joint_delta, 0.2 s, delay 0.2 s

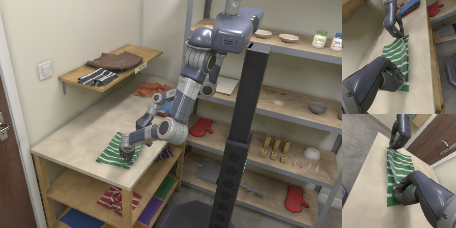R joints -20 13 10 49 43 -48 -85, 428 -15 841, 3 4 -100, 36 93 5, 0, tips 15 42 122, 21 50 125, 4 53 124, -13 48 122, -28 49 109. L joints 77 35 -115 60 96 -33 -86, 392 212 844, 2 -3 -100, -53 85 -4, 0, tips 14 -41 122, 20 -54 125, 4 -53 124, -13 -49 122, -28 -51 109. Torso joints 842. Base. Camera -207 1261 1837, 30 -81 -50, -92 -39 7

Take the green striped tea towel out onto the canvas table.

R501513502443524529460500t501506498i499495498m500498499r500500500l500500500 L463463550431522494435500t502494498i500506498m500500500r500500500l500500500 B500500500
